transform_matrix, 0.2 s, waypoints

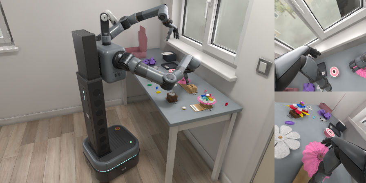R 590 -280 27, 0 0 -100, 33 94 0, 96, tips 16 -21 117, 30 116 117, 6 116 118, -19 113 118. L 596 -113 349, 0 0 -100, -100 0 0, 96, tips 17 13 122, 29 -106 123, 6 -107 125, -18 -107 121. Base. Camera -576 -1232 757, 51 71 -49, 81 -59 -1
right matrix: -0.944 0.330 -0.004 0.590 0.330 0.944 0.000 -0.280 0.004 -0.002 -1.000 0.027; gripper: 0.096; thumb: 0.016 -0.021 0.117; index: 0.030 0.116 0.117; middle: 0.006 0.116 0.118; ring: -0.019 0.113 0.118
left matrix: -0.001 -1.000 0.000 0.596 -1.000 0.001 0.001 -0.113 -0.001 0.000 -1.000 0.349; gripper: 0.096; thumb: 0.017 0.013 0.122; index: 0.029 -0.106 0.123; middle: 0.006 -0.107 0.125; ring: -0.018 -0.107 0.121
base: 0.000 0.000 0.000

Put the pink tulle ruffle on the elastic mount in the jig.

right matrix: -0.944 0.329 -0.006 0.591 0.329 0.944 -0.002 -0.279 0.005 -0.004 -1.000 0.028; thumb: 0.016 -0.012 0.121; index: 0.030 0.111 0.119
left matrix: -0.001 -1.000 0.000 0.596 -1.000 0.001 0.000 -0.113 0.000 0.000 -1.000 0.349
